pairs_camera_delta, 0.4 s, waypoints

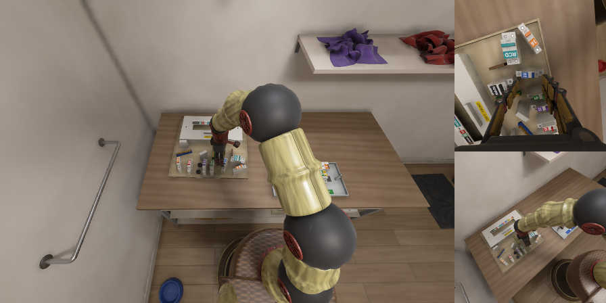R -31 37 959, 0 55 84, -26 81 -53, 56. Base. Camera 1759, 0 -54 -84

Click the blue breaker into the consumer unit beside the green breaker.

position x=+1 y=+18 z=+28 rotation rx=+0.0 ry=-0.5 rz=+0.3 | base forward=+0 left=+0 turn_left=+0.0
